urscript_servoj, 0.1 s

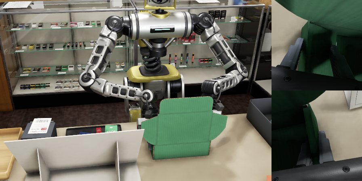R joints 43 30 -66 98 21 -76 64, 516 -122 31, 55 -2 -83, -3 -100 0, 9. L joints 40 29 -53 98 35 -70 46, 523 87 62, 48 -25 -84, -15 -97 20, 48. Torso joints 446. Base. Camera 1477 -344 818, -87 14 -47, 15 99 0
servoj([0.7550, 0.5256, -1.1596, 1.7053, 0.3680, -1.3183, 1.1153]) # right
rq_move(234) # right
servoj([0.6904, 0.4989, -0.9303, 1.7034, 0.6056, -1.2167, 0.8114]) # left
rq_move(143) # left
set_torso([0.446])
set_base([0.000, 0.000, 0.0000])

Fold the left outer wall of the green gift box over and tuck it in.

servoj([0.7526, 0.5214, -1.1622, 1.6975, 0.3678, -1.3094, 1.1147]) # right
rq_move(255) # right
servoj([0.6752, 0.4444, -0.9967, 1.6720, 0.4043, -1.2810, 0.9142]) # left
rq_move(178) # left
set_base([0.000, 0.000, -0.0003])
